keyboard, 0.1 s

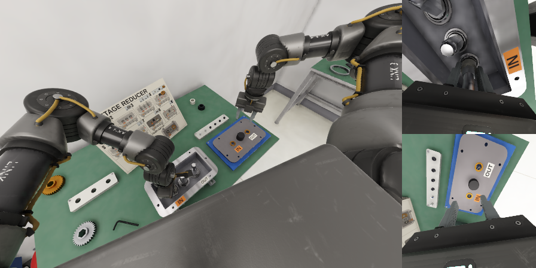R 205 478 425, 0 100 0, 94 0 -35, 52. L -127 614 139, 0 100 0, -2 0 -100, 35. Base. Camera 665, 0 82 57, 100 0 0

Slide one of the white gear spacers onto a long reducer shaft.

L> x35
